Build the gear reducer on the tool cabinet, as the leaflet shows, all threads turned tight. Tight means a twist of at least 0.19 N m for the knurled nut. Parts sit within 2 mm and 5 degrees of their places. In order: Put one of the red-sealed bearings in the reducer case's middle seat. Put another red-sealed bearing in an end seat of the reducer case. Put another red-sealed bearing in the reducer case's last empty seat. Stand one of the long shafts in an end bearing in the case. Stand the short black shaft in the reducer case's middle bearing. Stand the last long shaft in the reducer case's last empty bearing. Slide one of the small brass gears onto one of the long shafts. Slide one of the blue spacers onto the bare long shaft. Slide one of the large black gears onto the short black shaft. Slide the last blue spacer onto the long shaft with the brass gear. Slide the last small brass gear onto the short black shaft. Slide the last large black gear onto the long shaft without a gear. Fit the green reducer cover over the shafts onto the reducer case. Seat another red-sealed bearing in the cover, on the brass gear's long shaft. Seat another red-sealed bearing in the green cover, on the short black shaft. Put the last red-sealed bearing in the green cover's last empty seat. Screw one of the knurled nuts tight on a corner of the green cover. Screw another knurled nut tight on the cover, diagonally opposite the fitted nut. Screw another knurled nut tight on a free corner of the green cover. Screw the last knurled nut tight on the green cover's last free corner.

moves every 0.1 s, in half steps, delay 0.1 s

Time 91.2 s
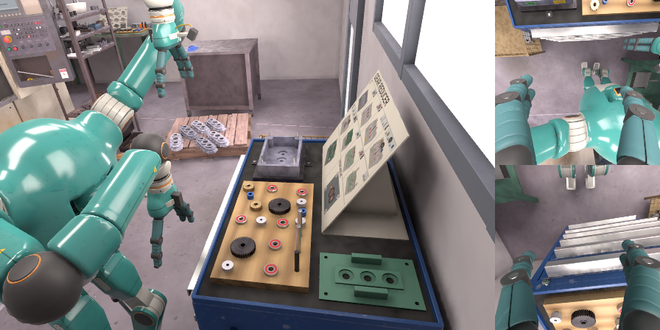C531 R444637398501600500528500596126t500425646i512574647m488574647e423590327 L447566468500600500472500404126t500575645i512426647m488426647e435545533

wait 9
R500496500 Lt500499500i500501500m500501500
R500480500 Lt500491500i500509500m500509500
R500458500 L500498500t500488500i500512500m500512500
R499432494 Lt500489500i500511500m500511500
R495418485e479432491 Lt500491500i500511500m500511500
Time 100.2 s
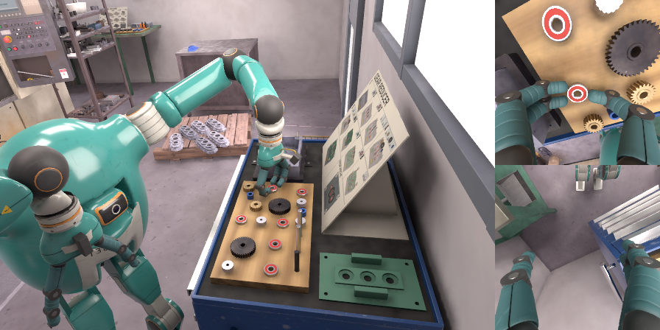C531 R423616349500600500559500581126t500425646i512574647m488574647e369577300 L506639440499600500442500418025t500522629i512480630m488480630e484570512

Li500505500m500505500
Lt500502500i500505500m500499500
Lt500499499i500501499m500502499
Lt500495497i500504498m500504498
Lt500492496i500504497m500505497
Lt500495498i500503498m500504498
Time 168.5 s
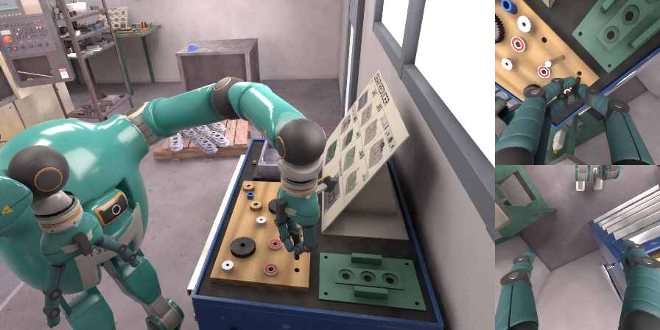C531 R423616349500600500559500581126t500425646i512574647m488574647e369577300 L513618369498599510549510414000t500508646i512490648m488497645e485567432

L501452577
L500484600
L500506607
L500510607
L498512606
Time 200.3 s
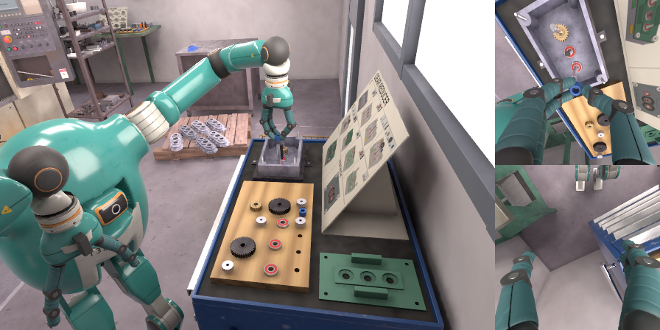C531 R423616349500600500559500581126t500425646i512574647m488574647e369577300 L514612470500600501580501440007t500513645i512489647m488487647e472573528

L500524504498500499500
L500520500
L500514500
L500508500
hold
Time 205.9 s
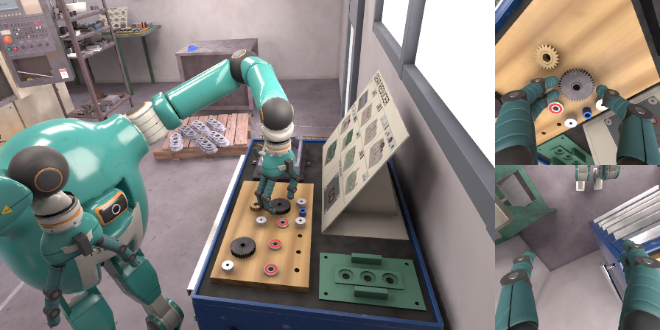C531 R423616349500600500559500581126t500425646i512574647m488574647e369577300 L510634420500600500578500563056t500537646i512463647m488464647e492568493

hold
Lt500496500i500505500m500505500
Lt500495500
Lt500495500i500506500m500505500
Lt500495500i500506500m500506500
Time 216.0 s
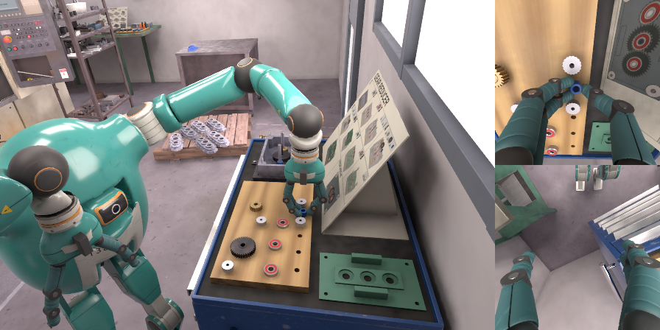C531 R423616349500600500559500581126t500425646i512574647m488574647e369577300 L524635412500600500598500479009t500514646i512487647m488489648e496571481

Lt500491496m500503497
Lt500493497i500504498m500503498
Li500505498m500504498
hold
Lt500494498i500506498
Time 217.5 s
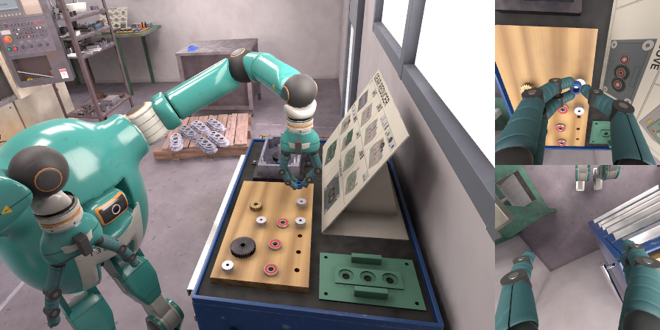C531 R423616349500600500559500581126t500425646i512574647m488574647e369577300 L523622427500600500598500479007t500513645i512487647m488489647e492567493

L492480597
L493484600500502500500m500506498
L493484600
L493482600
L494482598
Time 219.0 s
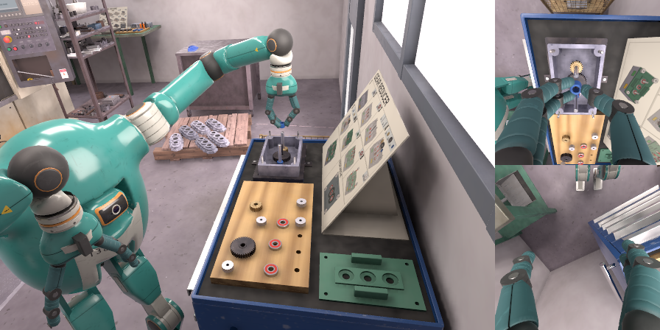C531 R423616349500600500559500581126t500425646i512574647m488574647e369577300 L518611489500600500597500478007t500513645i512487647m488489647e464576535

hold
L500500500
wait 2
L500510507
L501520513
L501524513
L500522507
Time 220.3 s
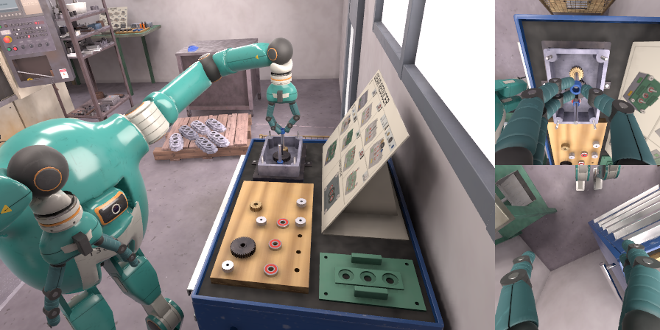C531 R423616349500600500559500581126t500425646i512574647m488574647e369577300 L519617492500600501597500478007t500513645i512487647m488489647e462578537

hold
L500502500
L500518500
L500536500
L500548500
L500548500
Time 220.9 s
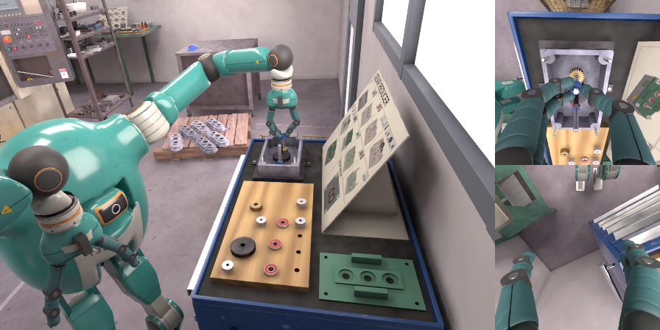C531 R423616349500600500559500581126t500425646i512574647m488574647e369577300 L519623492500600501597500478007t500513645i512487647m488489647e461578538

L500538500
L500524500t500494497i500505498m500504498
L500512500t500498499i500502499m500501499
Lt500501500i500499500m500499500
Lt500502500i500498500m500498500
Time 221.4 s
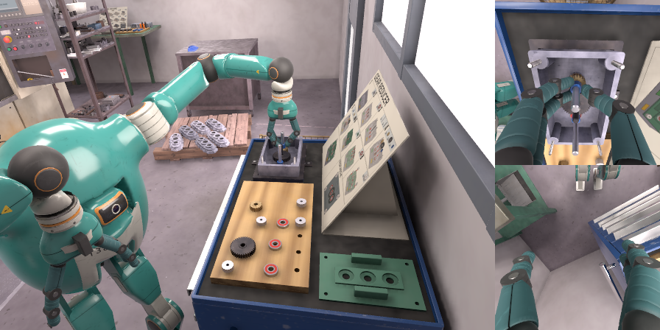C531 R423616349500600500559500581126t500425646i512574647m488574647e369577300 L519630492500600501597500478008t500514645i512487647m488489646e460578538

Lt500502500i500498500m500498500
hold
hold
Lm500498500
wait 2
L500480500
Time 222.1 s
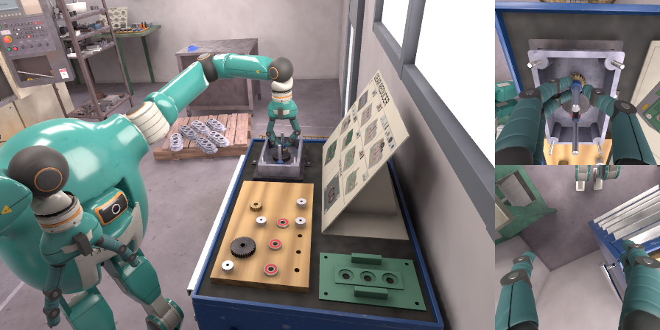C531 R423616349500600500559500581126t500425646i512574647m488574647e369577300 L519630492500600501597500478013t500516645i512485647m488486647e460578538

L500458500
L500434500
L499418497t500505500i500496500m500496500e516498489
L490424475t500509500i500491500m500491500
L482442448i500492500
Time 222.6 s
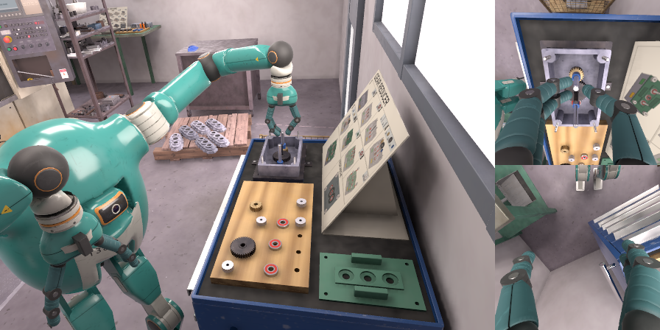C531 R423616349500600500559500581126t500425646i512574647m488574647e369577300 L519617491500600500597500478015t500517645i512484647m488484647e462578537

L474476426
L471504412
L470520407t500501500
L470526407
L469528408
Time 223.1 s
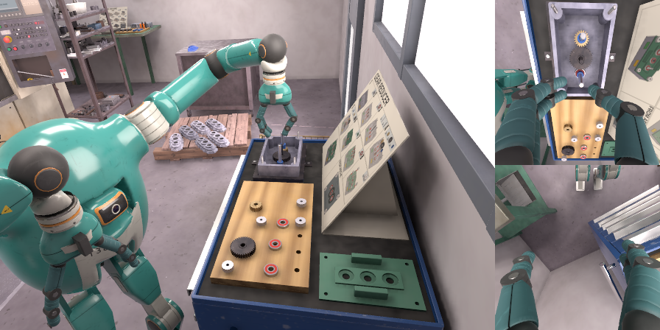C531 R423616349500600500559500581126t500425646i512574647m488574647e369577300 L512611471500600501597500478031t500525645i512476647m488476647e470573530

L470528409
L470526409
L469528408
L469528408e537478438
L470528409
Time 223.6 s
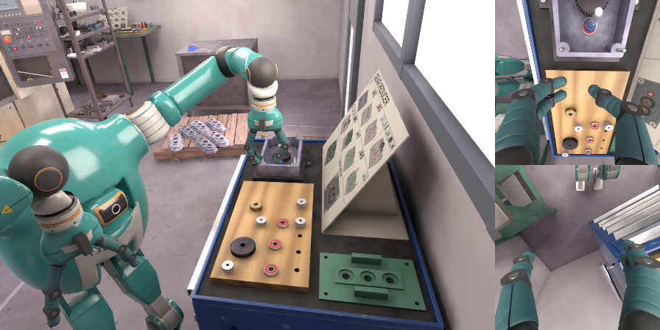C531 R423616349500600500559500581126t500425646i512574647m488574647e369577300 L503619446500600501597500478031t500525645i512476647m488476647e480569517

L473524413
L473524420499502502500
L480518439
L487512458
L494506480
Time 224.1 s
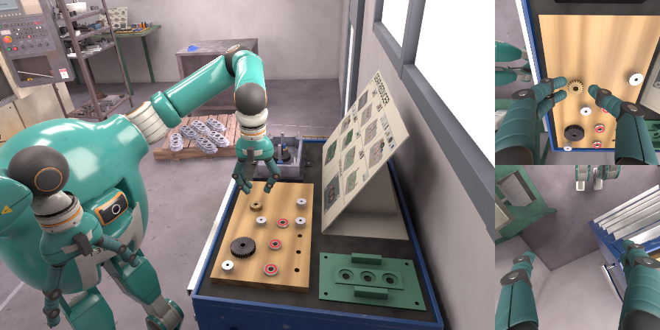C531 R423616349500600500559500581126t500425646i512574647m488574647e369577300 L496626424500600501597501477031t500525645i512476647m488476647e489565499

hold
hold
hold
L500500500
hold
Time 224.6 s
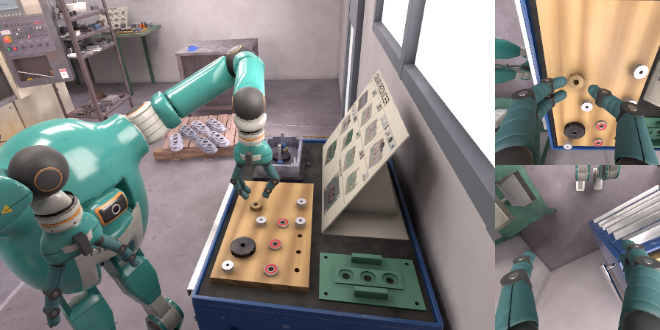C531 R423616349500600500559500581126t500425646i512574647m488574647e369577300 L495627422500600500597500477031t500525645i512476647m488476647e490565497

hold
L499518497
L500536496
L499540497
L501530498
L500518500
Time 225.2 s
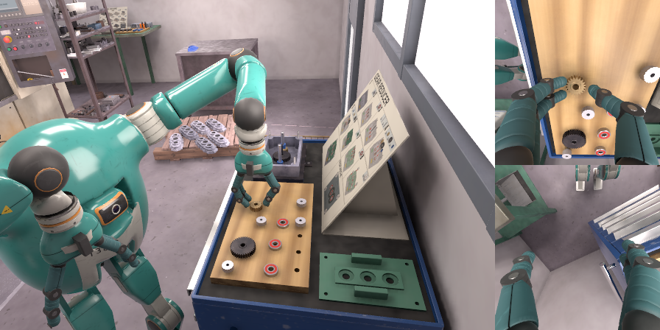C531 R423616349500600500559500581126t500425646i512574647m488574647e369577300 L495633421500600501597500477031t500525645i512476647m488476647e491567496

hold
hold
Lt500496500i500505500m500504500
Lt500495500m500505500
Li500505500m500505500
Lt500495500i500505500m500505500
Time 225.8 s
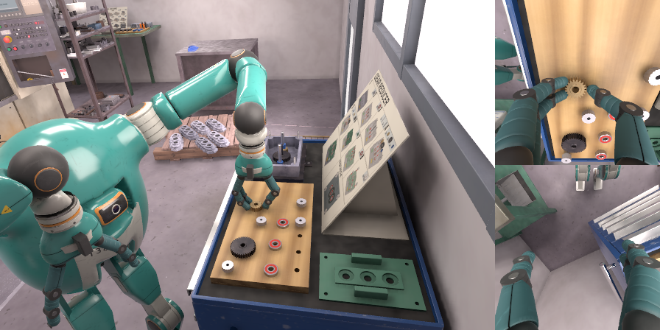C531 R423616349500600500559500581126t500425646i512574647m488574647e369577300 L495635421500600500597500477026t500522645i512479647m488478647e491568496

Lt500495500i500506500m500505500
Lt500499500i500501500m500501500
Lt500496498i500503498m500503498
Lt500492496i500506497m500506497
Lt500489496i500509497m500508497
hold
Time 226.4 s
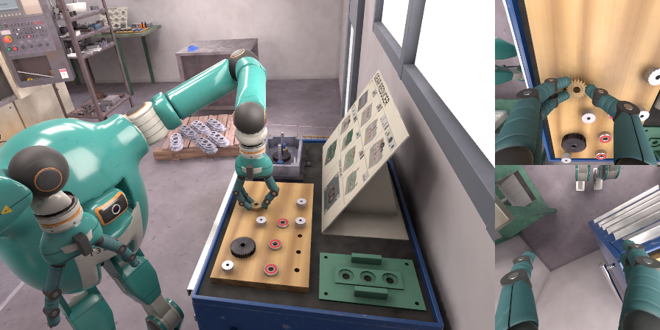C531 R423616349500600500559500581126t500425646i512574647m488574647e369577300 L495635421500600500597500477020t500520645i512482647m488482646e491568496

hold
L503478507m500508498
L507458519
L516450546
L526452574
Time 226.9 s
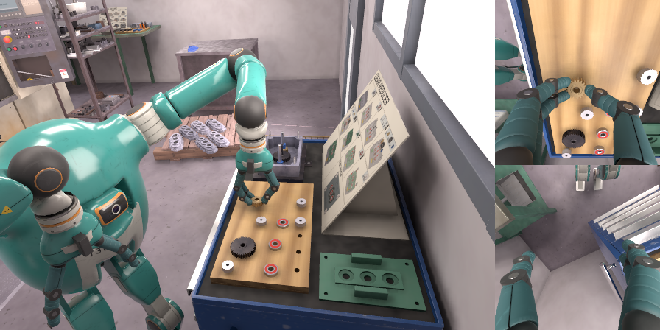C531 R423616349500600500559500581126t500425646i512574647m488574647e369577300 L496630423500600500597500477019t500519645i512482647m488482646e490567498

L534458591
L535464597500498500500
L534466598
L534468598
L537468598
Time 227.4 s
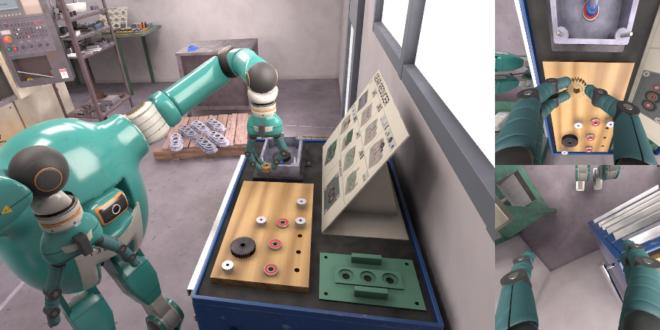C531 R423616349500600500559500581126t500425646i512574647m488574647e369577300 L504619447500600500597500478019t500519645i512482647m488482646e480570517

L537468598
L535472597
L531480589
L523500565
L515514536
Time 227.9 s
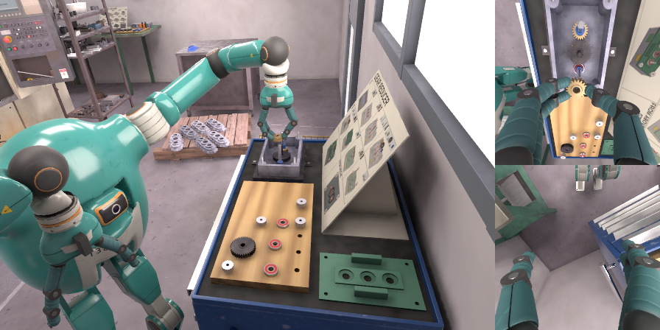C531 R423616349500600500559500581126t500425646i512574647m488574647e369577300 L514612473499600500597501478019t500519645i512483647m488482646e470573530

L507514514e495510508
L502506504
hold
hold
hold
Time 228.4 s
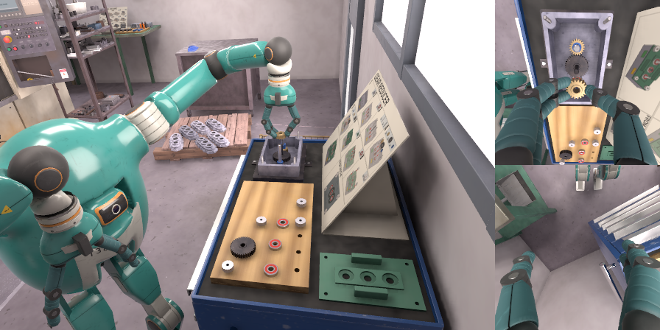C531 R423616349500600500559500581126t500425646i512574647m488574647e369577300 L516614478500600500597500478019t500519645i512483647m488482646e468575532

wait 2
L501514510
L502528518
L504534517
L501532510
L500526504
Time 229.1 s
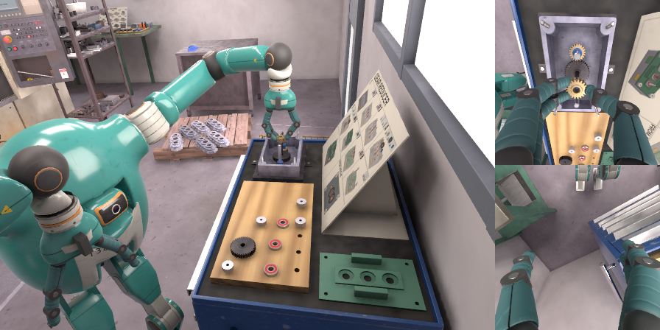C531 R423616349500600500559500581126t500425646i512574647m488574647e369577300 L516619481500600500597500478019t500519645i512483647m488482646e466576534

L500518500
L500510500498498499500
hold
L500500500500500500500
hold
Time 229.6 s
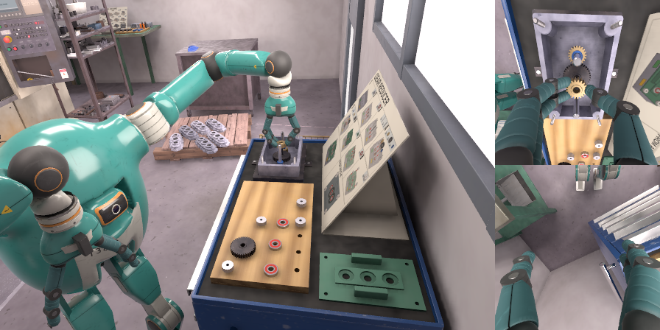C531 R423616349500600500559500581126t500425646i512574647m488574647e369577300 L516623481500600500598500478019t500519645i512483647m488482646e465576535

L500502500
L502516501
L501532503
L501534503
L499526502t500493497i500506498m500506498
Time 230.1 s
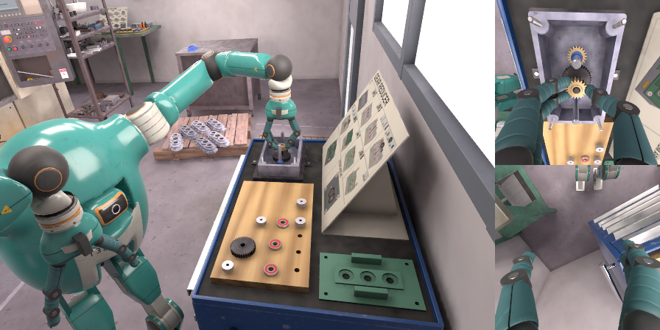C531 R423616349500600500559500581126t500425646i512574647m488574647e369577300 L517627481500600500598500478019t500519645i512483647m488482646e464576535

L500514500t500497499i500502499m500502499
Lt500501500i500499500m500499500
Lt500502500i500498500m500498500
Lt500502500i500498500m500498500
hold
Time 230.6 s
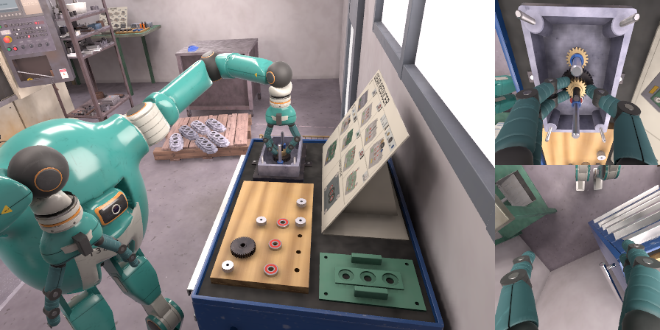C531 R423616349500600500559500581126t500425646i512574647m488574647e369577300 L517630482500600500598500478022t500521645i512481647m488481647e464577535

hold
Li500499500m500499500
Li500499500
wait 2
L500480500
L499458497t500504500i500496500m500496500
L492446476t500513500i500487500m500488500
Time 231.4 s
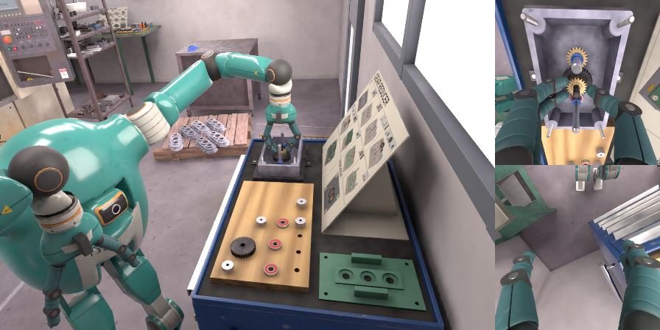C531 R423616349500600500559500581126t500425646i512574647m488574647e369577300 L517627482500600500598500478026t500522645i512479647m488479647e464576535

L483448449t500515500i500485500m500485500
L477466425
L473488409
L470502402
L470508402
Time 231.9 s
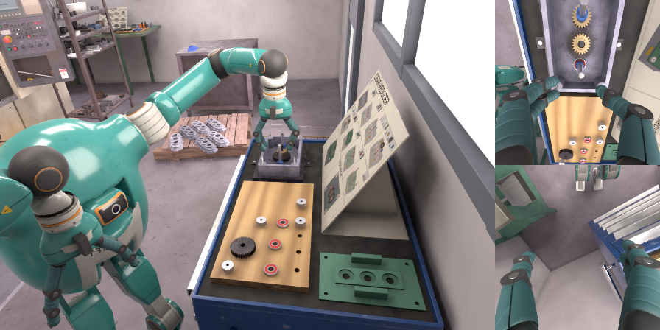C531 R423616349500600500559500581126t500425646i512574647m488574647e369577300 L511619464500600500598500478055t500537645i512464647m488464647e471573528

L470510402e542476442
L470510402500498500500
L470508402
L469512404
L470508402
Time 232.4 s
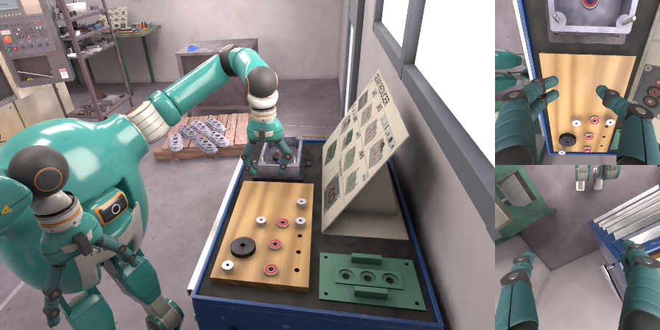C531 R423616349500600500559500581126t500425646i512574647m488574647e369577300 L503621437500600501598500479056t500537645i512464647m488464647e483567511

L472508403
L472510403
L470510402e521484409
L470508402e516486405
L470508402e511490402
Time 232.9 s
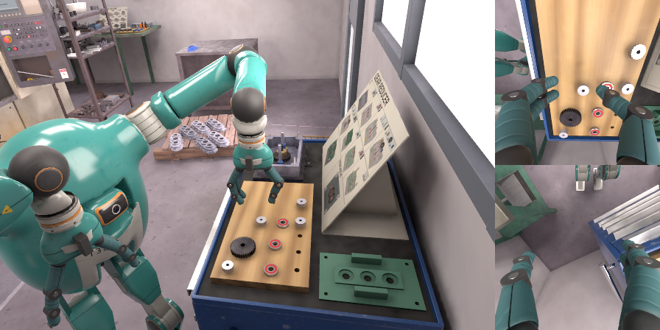C531 R423616349500600500559500581126t500425646i512574647m488574647e369577300 L494624410500600501598500479056t500537645i512464647m488464647e492563488

L472508408e505492408
L474508414
L479506434
L486506455
L495502478
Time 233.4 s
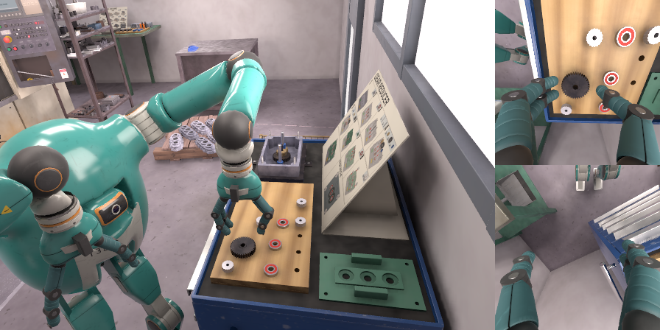C531 R423616349500600500559500581126t500425646i512574647m488574647e369577300 L487626388500600501598500479056t500537645i512464647m488464647e493561464

L499500494
hold
hold
L500500500
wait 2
L499520497
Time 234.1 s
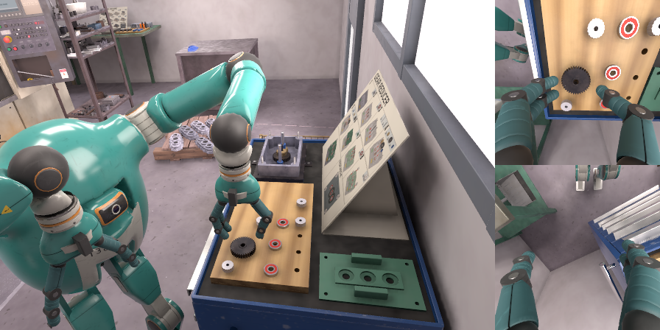C531 R423616349500600500559500581126t500425646i512574647m488574647e369577300 L487626386500600500598500479056t500537645i512464647m488464647e493562461

L499538494
L499542497
L500530500499500502500
L500518500
hold
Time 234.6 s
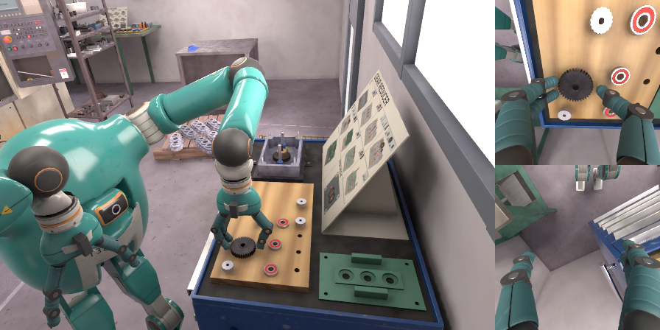C531 R423616349500600500559500581126t500425646i512574647m488574647e369577300 L487634386500600500598500479056t500537645i512464647m488464647e494565460

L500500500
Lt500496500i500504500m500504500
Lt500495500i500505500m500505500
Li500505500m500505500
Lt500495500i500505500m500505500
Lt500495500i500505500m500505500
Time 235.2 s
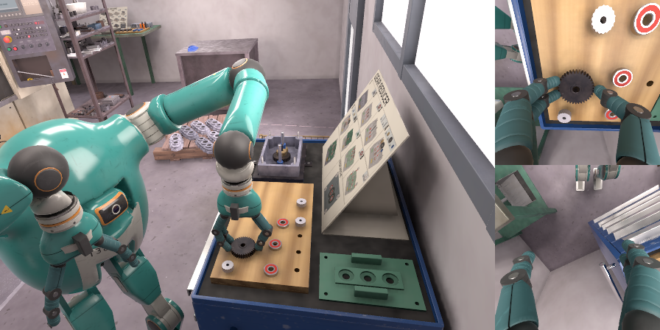C531 R423616349500600500559500581126t500425646i512574647m488574647e369577300 L487635386500600500598500479049t500533645i512467647m488467647e494565460

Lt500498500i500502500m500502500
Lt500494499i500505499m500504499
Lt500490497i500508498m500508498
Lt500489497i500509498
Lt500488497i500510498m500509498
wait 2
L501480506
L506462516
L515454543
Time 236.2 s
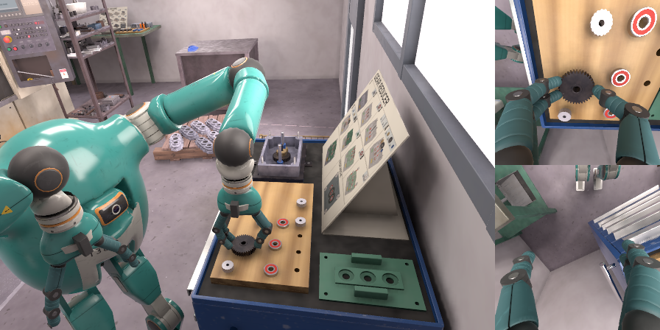C531 R423616349500600500559500581126t500425646i512574647m488574647e369577300 L487632387500600500598500479040t500529645i512471647m488471646e494565461

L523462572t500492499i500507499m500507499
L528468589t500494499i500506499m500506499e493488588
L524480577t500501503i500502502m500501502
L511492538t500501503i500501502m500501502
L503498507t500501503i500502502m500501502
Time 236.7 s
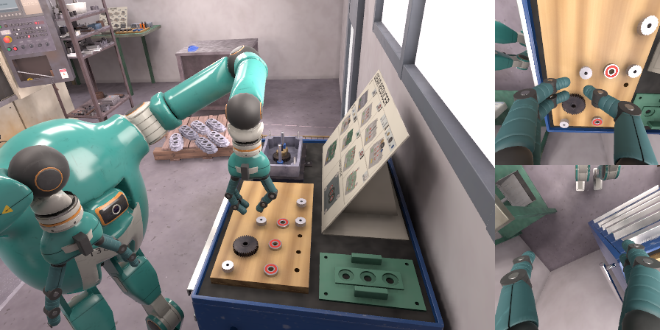C531 R423616349500600500559500581126t500425646i512574647m488574647e369577300 L493623405500600499598500479020t500518644i512481646m488480646e493562479

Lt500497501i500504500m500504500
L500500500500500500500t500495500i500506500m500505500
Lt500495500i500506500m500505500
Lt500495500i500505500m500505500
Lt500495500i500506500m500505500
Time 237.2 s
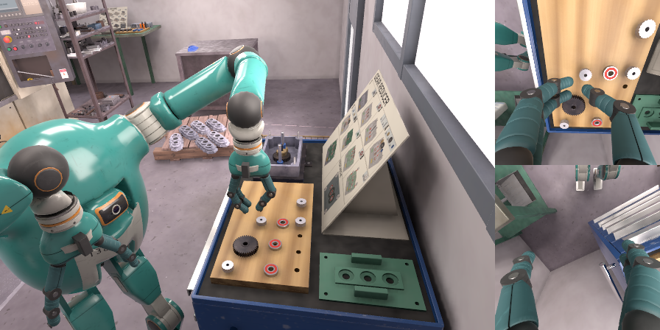C531 R423616349500600500559500581126t500425646i512574647m488574647e369577300 L493623405500600499598500479011t500514645i512487647m488485647e493562480

Lt500495500i500506500m500505500
Lt500495500i500506500m500505500
Lt500497500i500503500m500502500
L497494491t500511500i500489500m500491500
L493486474t500521500i500479500m500482500
